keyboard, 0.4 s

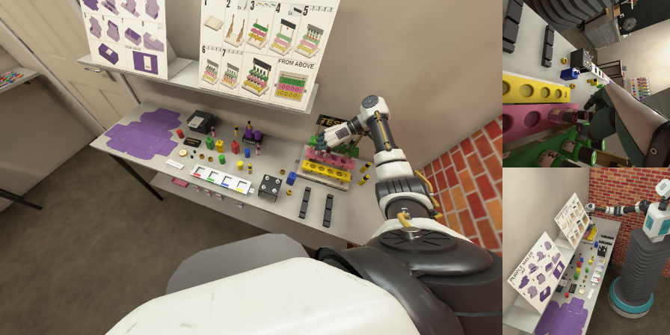R 308 561 503, -25 87 43, -86 1 -51, 18, tips 15 24 125, 15 70 126, 7 43 73, -10 42 64, -21 39 58. Base. Head -14 55. Camera 711, 0 82 57, 100 0 0

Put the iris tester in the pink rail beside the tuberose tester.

> a23 r26 s3 k4 e18 l4 x1 thumb 0 1 0 ring 0 -1 1
